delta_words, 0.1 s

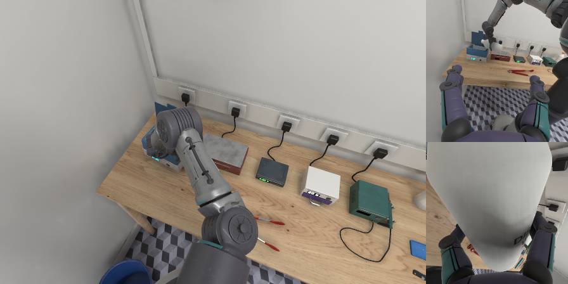R -94 709 464, 48 79 37, 60 -61 52, 66, tips 0 -39 96, 8 37 97, -8 38 97. L -309 567 -39, 42 14 90, 91 -8 -42, 83, tips 0 50 96, 8 -49 97, -8 -49 97. Camera 876, 0 81 58, 100 0 0

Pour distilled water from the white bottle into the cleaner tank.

R up 2 tipnear 1 tipright 2 close 14t500543488i500464492m500465493 L right 0
